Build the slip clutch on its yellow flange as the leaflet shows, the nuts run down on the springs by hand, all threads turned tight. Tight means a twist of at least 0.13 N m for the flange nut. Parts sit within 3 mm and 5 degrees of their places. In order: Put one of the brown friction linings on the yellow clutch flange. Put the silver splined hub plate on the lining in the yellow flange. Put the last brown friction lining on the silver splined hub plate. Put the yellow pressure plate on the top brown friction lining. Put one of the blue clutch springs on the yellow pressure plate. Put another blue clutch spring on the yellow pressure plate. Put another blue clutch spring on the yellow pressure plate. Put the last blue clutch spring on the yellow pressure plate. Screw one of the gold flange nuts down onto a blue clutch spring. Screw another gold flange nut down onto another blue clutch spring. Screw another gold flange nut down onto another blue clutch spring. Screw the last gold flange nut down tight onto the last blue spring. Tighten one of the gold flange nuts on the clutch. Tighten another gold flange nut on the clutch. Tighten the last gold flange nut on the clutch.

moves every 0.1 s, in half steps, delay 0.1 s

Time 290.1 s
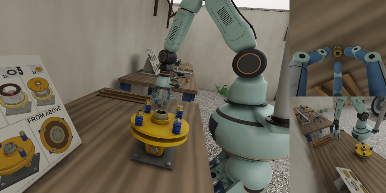C517 R530577479497600495405496468032t500476646i521512646m480512646e558434462

R500506500
R500500500500500500500
hold
Rt500505500i496497500m504498500
Rt500502500i499499500m501499500
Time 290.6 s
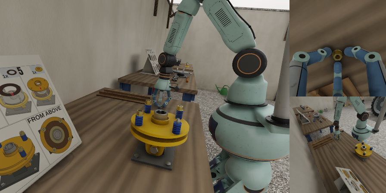C517 R530578479497600495406496467032t500476646i521512646m480512646e557434462

Rt500504499i494497498m506497498
Rt500504500i496498500m504498500
Rt500503501m503498501
Rt500503501i498499501m502499501
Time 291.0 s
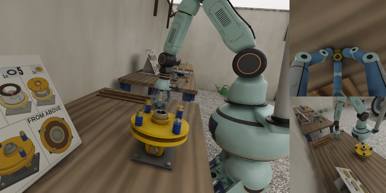C517 R530578479497600495406496467020t500482646i516509646m485509646e557434462

Rt500504501i497498501m503498501
Rt500502500i498499500m502499500
Rt500505498i494497497m506496497
Rt500508496i489494494m511493494
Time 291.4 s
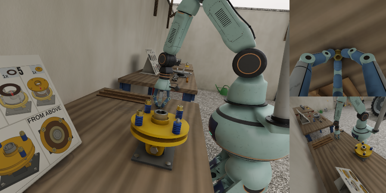C517 R530578479497600495406496467016t500485647i514508647m486508647e557434462

R500498500t500511494i487492492m514492492
R500484500t500510495i488493493
R500470500
R500466500
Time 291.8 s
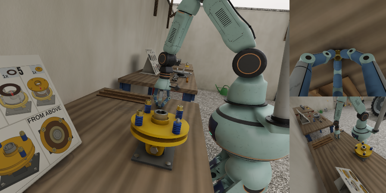C517 R530576480497600495406495467012t500486646i512507645m488507646e560432461

R500470500
R500482500
hold
hold
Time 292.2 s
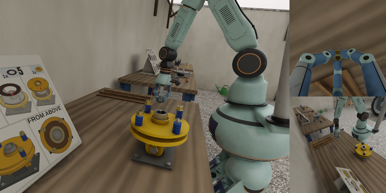C517 R530571480497600495406495467012t500486646i512507645m488507646e562430459

hold
R501492494500488502500
R500482488501476504500
R498466470501462508500
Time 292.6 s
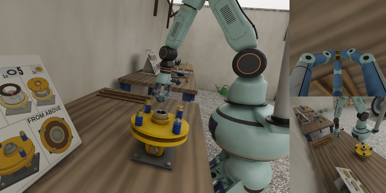C517 R530569478496600495409494459012t500486646i512507645m488507646e564428458

R496450448501450514500
R493440430501444518500
R489438421503440518500
R484442413505438517500
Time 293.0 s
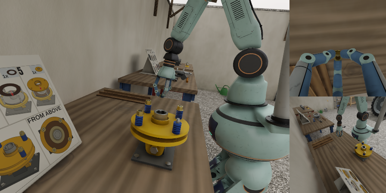C517 R528557464486599494435486426012t500486646i512507645m488507646e576419446

R479448410507436517500
R477454411509438515500
R477458411510436512500
R477464411510436510500
